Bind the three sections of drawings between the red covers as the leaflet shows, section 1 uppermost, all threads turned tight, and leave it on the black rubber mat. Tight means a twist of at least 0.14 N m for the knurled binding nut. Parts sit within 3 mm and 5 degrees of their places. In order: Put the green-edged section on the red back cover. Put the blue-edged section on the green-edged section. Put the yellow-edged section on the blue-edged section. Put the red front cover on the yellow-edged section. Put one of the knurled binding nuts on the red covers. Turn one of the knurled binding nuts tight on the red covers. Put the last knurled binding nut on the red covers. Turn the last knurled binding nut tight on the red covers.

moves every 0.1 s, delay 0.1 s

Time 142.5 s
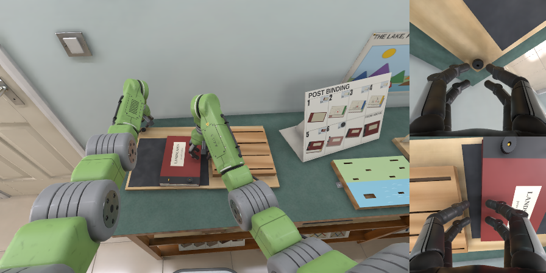C551 R497665357496600500400496500028t518478647i518522647m482522647r482478646e528618287 L423672401478596520431500428028t518522646i518478647m482478647r482522647e443599311

hold
hold
hold
Lt500498500i500502500m500504500r500497500
Lt500495500i500505500m500506500r500495500
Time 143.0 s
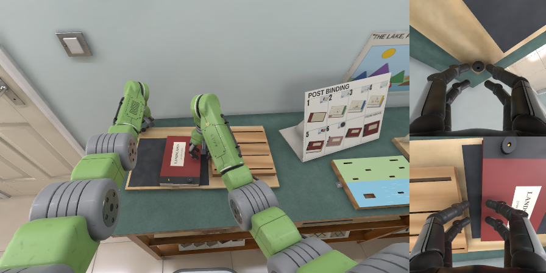C551 R497665358496600500400496500028t518478647i518522647m482522647r482478646e528618287 L423672401478595521431500428027t518522646i518478646m482478647r482521647e443599312

Lm500506500r500495500
Lt500495500m500505500r500495500
R500500499 L500500497i500505500
Lt500495498i500509497m500509496r500492497
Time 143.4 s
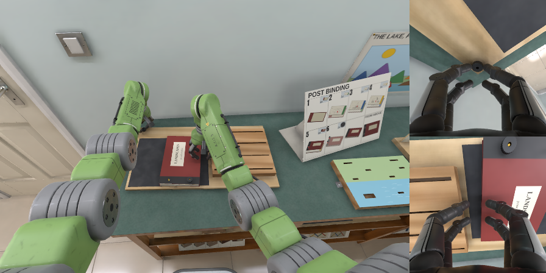C551 R497665358496600500400496500028t518478647i518522647m482522647r482478646e528618287 L423672401479595521431500428019t518517647i518481647m482484647r482516647e443599312

Lt500484492i500525488m500524487r500476488
Lt500475487i500535480m500533480r500467480
R501498499 L500498497t500480491i500529486m500520490r500480489
R503490499 L501487497t500486494i500522491m500512495r500488494
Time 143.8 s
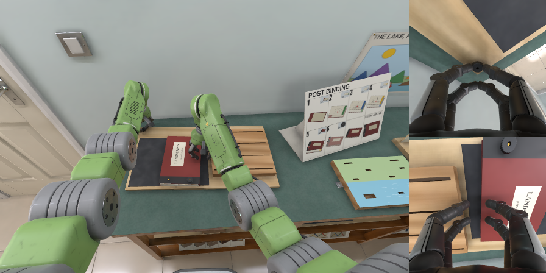C551 R497665357496600500400496500028t518478647i518522647m482522647r482478646e528618287 L423673401478595521431500428014t518515645i518484645m482495642r482505642e443598312

R508483499 L502474496500499500500t500492497i500513496m500504499r500496499
R520486499 L508466485500494500500t500493497i500512496m500502499r500497499
R530494498 L515465471500487500500t500492497i500514495m500505498r500495498
R525503498 L523478457500481500500t500490496i500517493m500507496r500492496
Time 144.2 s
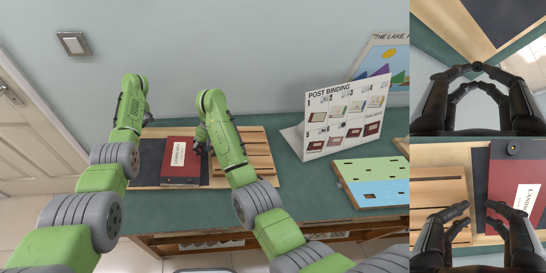C551 R503660357496600500400496500028t518478647i518522647m482522647r482478646e530617286 L425662397478595519436500423016t518515646i518483646m482494643r482507643e445603308

R515508499 L529492448499476500500t500488495i500519492m500510495r500490495
R506507499 L531500444499473500500t500487494i500521491m500511494r500488494
R501502500 L531500445499473501500t500485494i500523490m500513494r500486493
L530501444498473500500m500513493
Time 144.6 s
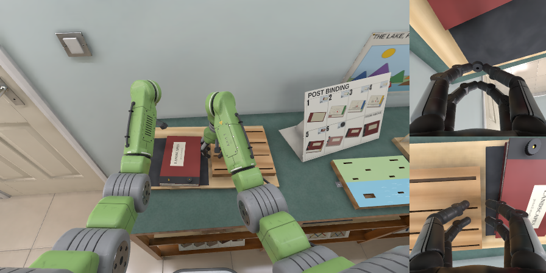C551 R508663358496600500400496500028t518478647i518522647m482522647r482478646e533618286 L439658372471595510471502404015t518515646i518484646m482495642r482506643e453621291

L530500444498472500500t500485493
L531500444498472500500i500521490r500487493
L531500445499473500500t500486494i500521491m500512494r500488494
L529501447499474500500
